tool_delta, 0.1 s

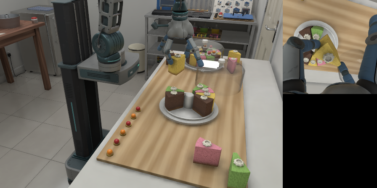R 154 356 941, 5 100 5, 78 -7 62, 69, tips 0 -44 157, 115 0 145, 0 44 157, -115 0 145. Base. Camera 574, 0 49 87, 100 0 0

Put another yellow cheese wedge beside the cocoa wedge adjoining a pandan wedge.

R448452507500499496485t500502500i500500500m500497499r499500500 B500500500
